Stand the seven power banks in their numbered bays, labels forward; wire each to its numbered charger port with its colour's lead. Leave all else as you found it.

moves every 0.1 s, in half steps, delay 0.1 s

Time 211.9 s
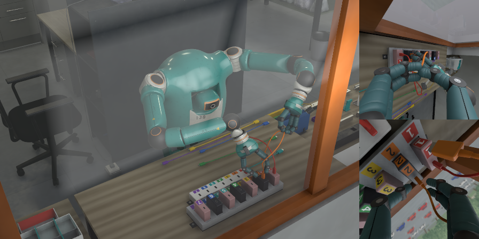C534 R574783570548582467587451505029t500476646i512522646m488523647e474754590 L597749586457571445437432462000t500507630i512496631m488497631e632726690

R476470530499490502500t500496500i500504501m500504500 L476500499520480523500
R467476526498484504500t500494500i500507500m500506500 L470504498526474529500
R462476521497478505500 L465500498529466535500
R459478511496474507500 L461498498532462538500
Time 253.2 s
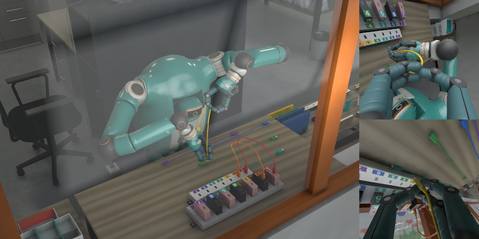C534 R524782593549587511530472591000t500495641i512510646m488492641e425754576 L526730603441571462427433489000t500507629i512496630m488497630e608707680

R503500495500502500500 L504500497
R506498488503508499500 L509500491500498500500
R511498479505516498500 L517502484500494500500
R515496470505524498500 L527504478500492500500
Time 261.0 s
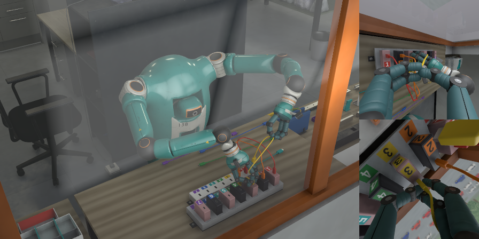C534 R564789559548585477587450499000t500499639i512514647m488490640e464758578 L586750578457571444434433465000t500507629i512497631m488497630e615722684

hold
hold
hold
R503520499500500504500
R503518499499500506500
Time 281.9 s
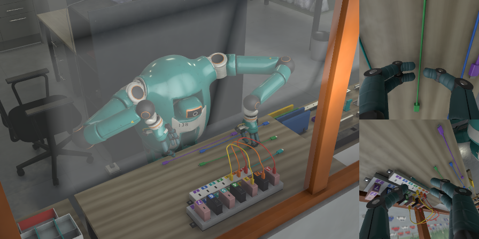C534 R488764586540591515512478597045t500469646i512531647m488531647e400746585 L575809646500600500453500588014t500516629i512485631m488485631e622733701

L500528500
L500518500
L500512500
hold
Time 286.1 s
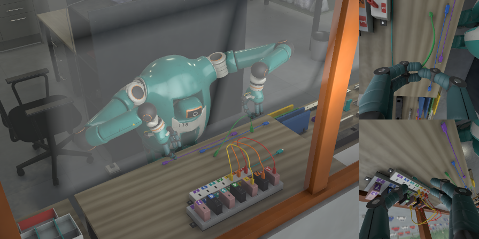C534 R490765583540590516512478597045t500469646i512531647m488531647e402748584 L574766645487599500439492578000t500507629i512496630m488498630e620715709

R510508485 L467450481502472519500e492480489
R508508484 L456454476504470520500e493486479
R506508488 L445456468503466521500e492488471
R506506492 L432454461503462526500e490488466
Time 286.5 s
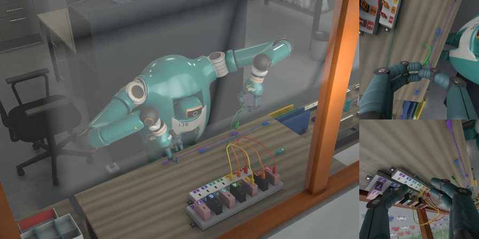C534 R492767579540591516512478597045t500469646i512531647m488531647e404749583 L567755642474597497425482563000t500507629i512496630m488498630e619711706

R504502496 L420456455502460528500e488486462
R501502498 L410458448503456530500e485488454
L405458445503454530500e482484455
L404462442503454530500e477480453
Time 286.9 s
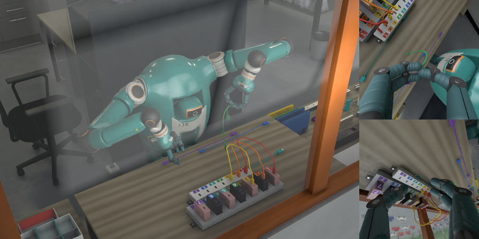C534 R493768578540591515512478597045t500469646i512531647m488531647e405749583 L549744631457590489415464538000t500507629i512496630m488498630e616708697

L406462437503456530500e474478453
L417466433502460528500
L430470435502464523500t500488491
L442476437501470521500
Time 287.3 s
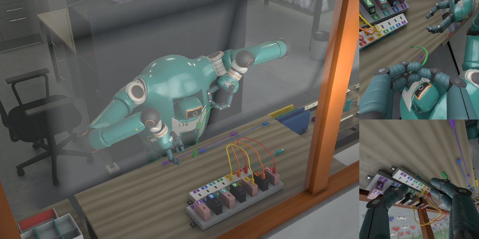C534 R493768578540591515512478597045t500469646i512531647m488531647e405749583 L529736617445579475417445508000t500507629i512496630m488498630e610703686

L455480443501476516500
L466484452500480513500
L479488458498486508500
L489494465499492506500
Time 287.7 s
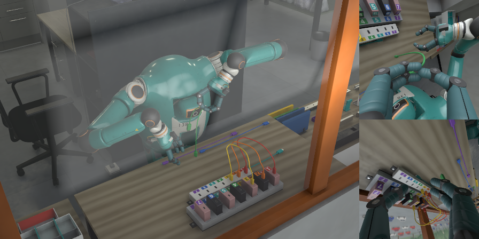C534 R493768578540591515512478597045t500469646i512531647m488531647e405750583 L518731603441572464425434491000t500507629i512496630m488498630e603700676

L497498474
L503500481
hold
hold
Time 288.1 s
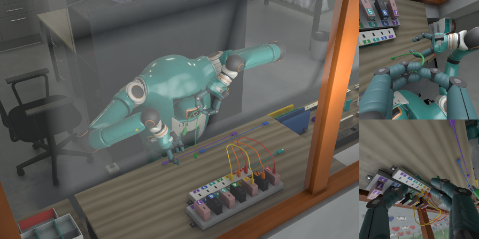C534 R493768578540591515512478597045t500469646i512531647m488531647e405750583 L517730598440571462427433490000t500507629i512496630m488498630e602701674

L500500500
hold
hold
hold
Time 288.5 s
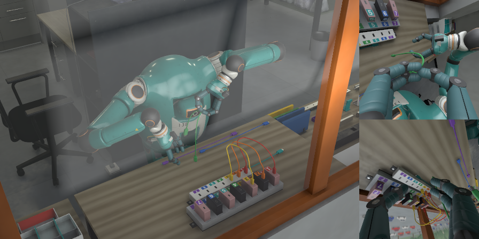C534 R493768578540591515512478597045t500469646i512531647m488531647e405750583 L517730598440571462427433490000t500507629i512496630m488498630e602701674

hold
hold
hold
hold
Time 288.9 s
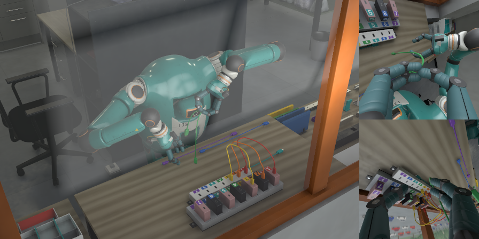C534 R493768578540591515512478597045t500469646i512531647m488531647e405750583 L517730598440571462427433490000t500507629i512496630m488498630e602701674

hold
hold
hold
hold
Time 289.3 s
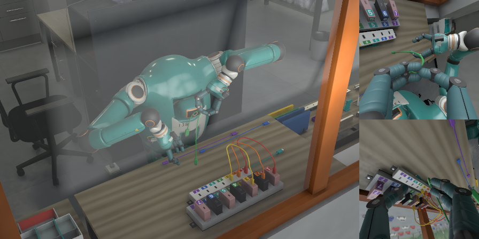C534 R493768578540591515512478597045t500469646i512531647m488531647e405750583 L517730598440571462427433490000t500507629i512496630m488498630e602701674

hold
hold
hold
hold
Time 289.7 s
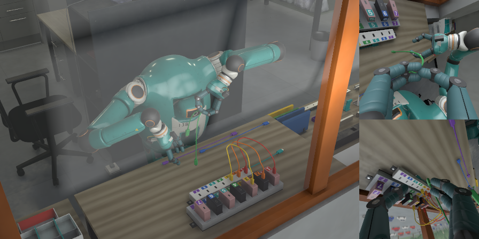C534 R493768578540591515512478597045t500469646i512531647m488531647e405750583 L517730598440571462427433490000t500507629i512496630m488498630e602701674

hold
hold
hold
R503502504500504500500
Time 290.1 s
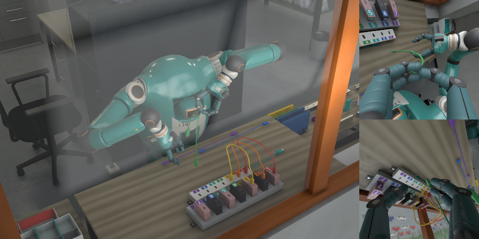C534 R493768578540591515512478597045t500469646i512531647m488531647e405750583 L517730598440571462427433490000t500507629i512496630m488498630e602701674

R506506510501510498500
R511512519502518496500
R514516525502526496500
R519520530503532495500
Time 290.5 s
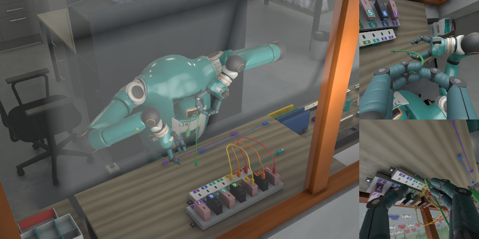C534 R495770582543590511525477594045t500469646i512531647m488531647e403750584 L517730598440571462427433490000t500507629i512496630m488498630e602701674

R523522534505536494500
R526524533505536494500
R526524529503534495500
R531526522503526495500
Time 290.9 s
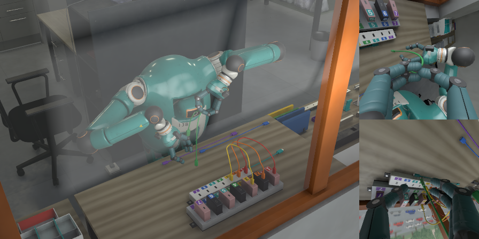C534 R500775588548588502545473585045t500469646i512531647m488531647e403752584 L517730598440571462427433490000t500507629i512496630m488498630e602701674

R538528513502518496500
R541528503501510498500
R538524497
R529518497
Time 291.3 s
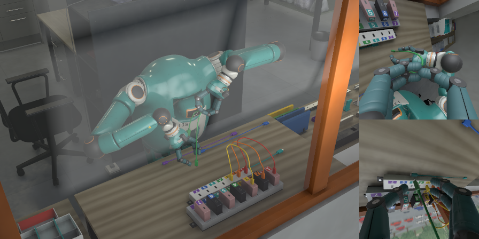C534 R509781590549587497554472579045t500469646i512531647m488531647e411758581 L517730598440571462427433490000t500507629i512496630m488498630e602701674

R518510496
hold
R501502498
R500502500
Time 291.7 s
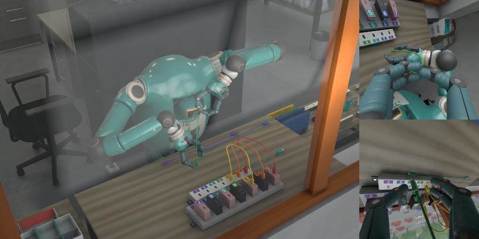C534 R511783589549587497554472579045t500469646i512531647m488531647e414759581 L517730598440571462427433490000t500507629i512496630m488498630e602701674

hold
hold
hold
R502500496500502500500t500509500i500491500m500491500
R502500492497502501500t500512500i500487500m500488500
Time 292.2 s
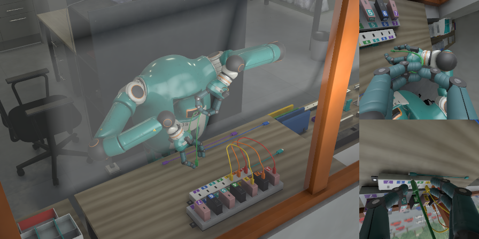C534 R511783589550587497554472579045t500469646i512531647m488531647e413759581 L517730598440571462427433490000t500507629i512496630m488498630e602701674

R503500490497502501500t500506500i500495500m500495500
R502498492497502501500t500512496i500490497m500491497
R500498496t500503500i500496500m500496500
Rt500511497i500491498m500491498
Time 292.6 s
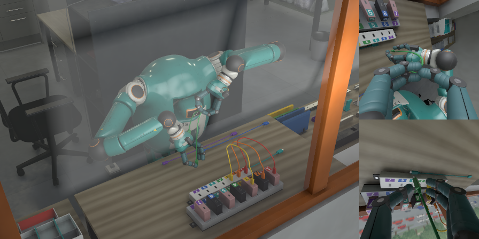C534 R512783587549587495556473579021t500481644i512520646m488520646e414759581 L517730598440571462427433490000t500507629i512496630m488498630e602701674

Rt500500501i500499501m500500501
Rt500503501i500496501m500496501
Rt500501502i500497501
Rt500503501i500495500m500496500
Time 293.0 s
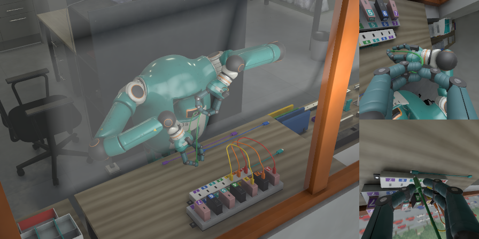C534 R512783587549587495556474579012t500485645i512515647m488515647e414759580 L517730598440571462427433490000t500507629i512496630m488498630e602701674

Rt500505500i500494500m500494500
Rt500505500i500495500m500494500
Rt500505500i500495500m500495500
Rt500501500i500499500m500494500
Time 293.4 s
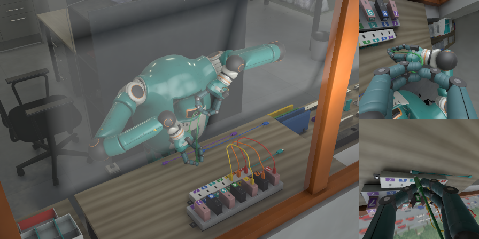C534 R512783587549587495556474579003t500490646i512510647m488509647e414759580 L517730598440571462427433490000t500507629i512496630m488498630e602701674

Rt500507497i500493497m500495498
Rt500522487i500481490m500484491
Rt500534476i500471483m500475484
Rt500536472i500467480m500475484
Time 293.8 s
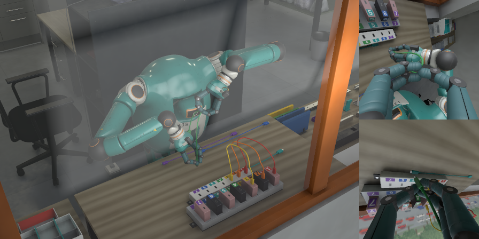C534 R512783587549587495556474579000t500494644i512510647m488501643e414759580 L517730598440571462427433490000t500507629i512496630m488498630e602701674

Rt500534474m500479487
hold
Rm500482488
hold
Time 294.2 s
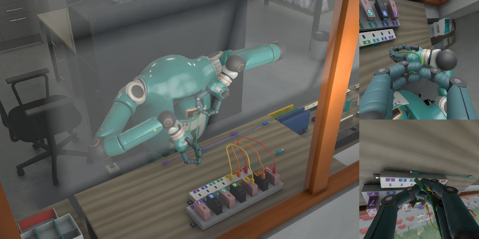C534 R512783587549587495556474579000t500496643i512511647m488497641e414759580 L517730598440571462427433490000t500507629i512496630m488498630e602701674

hold
R504500493500504500500 L504500497500498500500
R507500486501508498500 L509502491500496500500
R514498476504514497500 L520502483500494500500e500494504
R521496463509520496500 L529504474500490500500e501498503
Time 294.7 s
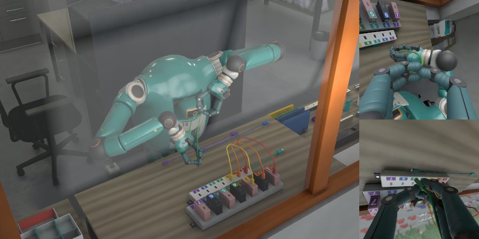C534 R513783585549587493559473576000t500496643i512511647m488497641e415759580 L518730597441571461427433488000t500507629i512496630m488498630e602701674

R528494449510528494500 L539504463500488500500e504504502
R532494438511534492500 L547506456500486500500
R538494429513540493500 L554506451500482500500
R541492422515542492500 L557508448500480500500
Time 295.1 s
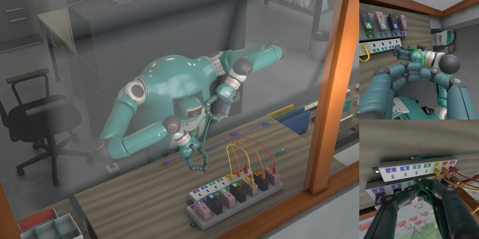C534 R519781573551585489573464558000t500496643i512511647m488497641e419760579 L528731588445571456428433481000t500507629i512496630m488498630e602702674

R542492425513542491500 L558508447500480500500
R542494429513542491500 L557508448498482499500
R544498439513538493500 L559510454498484499500
R544500453510530494500 L559514458500484500500
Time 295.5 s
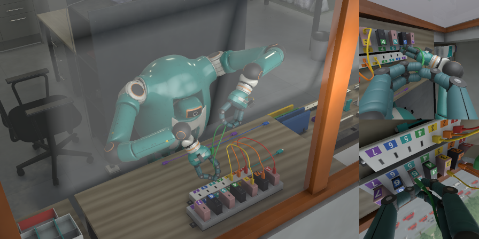C534 R530780555551584481585454525000t500496643i512511647m488497641e433761576 L542734575453571447432433471000t500507629i512496630m488498630e602704672

R545502469507524495500 L562520466500486500500
R545506482504520496500 L562526475500492500500
R546510494504516496500 L564532485498494499500
R546512503504512497500 L562536493
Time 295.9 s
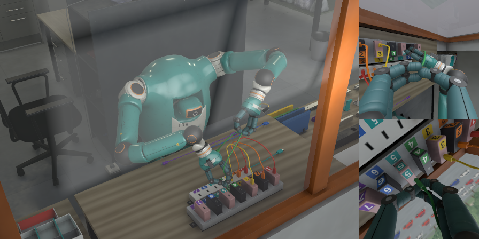C534 R539781550550583477586451510000t500496643i512511647m488497641e441761576 L555738570456571445434433466000t500507629i512496630m488498630e603708671

R543512508503508499500 L560536497
R538510508501508498500 L556534499e515520510
R531510505502506496500 L545528500
R525508504501504498500 L533522501
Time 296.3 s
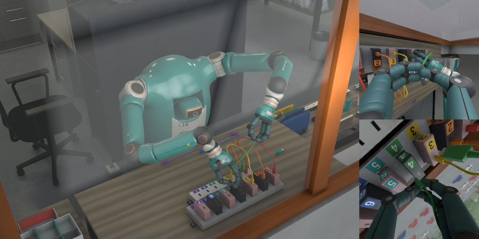C534 R548784552550583476586449503000t500496643i512511647m488497641e450763577 L567746569457571444434433465000t500507629i512496630m488498630e607713674

R516504504501504498500 L525516499
R510502503 L513508500
L504504500
hold
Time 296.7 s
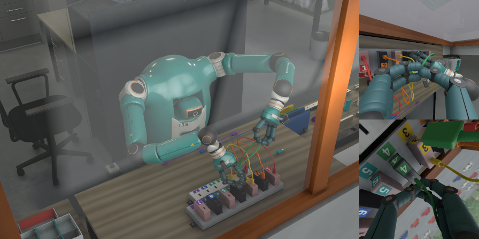C534 R551785552550583475586448501000t500496643i512511647m488497641e453763577 L572749569457571444434433465000t500507629i512496630m488498630e609716675

hold
L500500500502500501500
hold
hold
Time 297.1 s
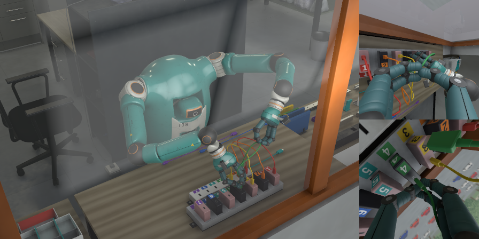C534 R551785552550583475586448501000t500496643i512511647m488497641e453763577 L572749569457571444435433465000t500507629i512496630m488498630e609716675

R500500500
hold
hold
hold
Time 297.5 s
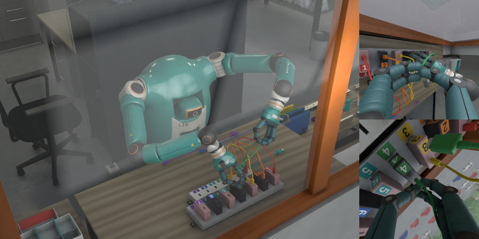C534 R551785552550583475586448501000t500496643i512511647m488497641e453763577 L572749569457571444435433465000t500507629i512496630m488498630e609716675

hold
R500500500498500504500
R502502501499502506500
R501504503499502506500
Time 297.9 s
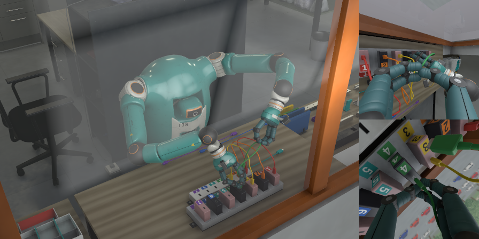C534 R551785552548584474587450501000t500496643i512511647m488497641e454763577 L572749569457571444435433465000t500507629i512496630m488498630e609716675

R501508503
R500508500499500502500
R500508500
R500508500
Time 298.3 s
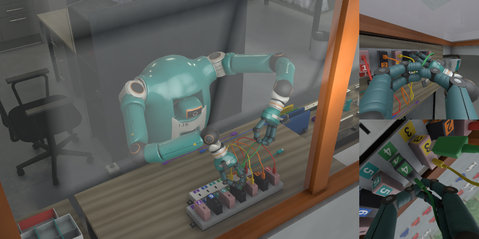C534 R551786552547584474588452501000t500496643i512511647m488497641e455763577 L572749569457571444435433465000t500507629i512496630m488498630e609716675

R500508500
R500508500
hold
hold
R500502500
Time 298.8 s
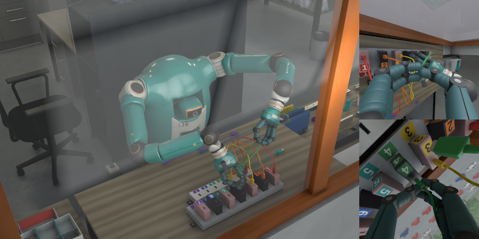C534 R551786552547584474588452501000t500497642i512511647m488497641e455763577 L572749569457571444435433465000t500507629i512496630m488498630e609716675

R500498500
R503494499
R503492499
R501494498
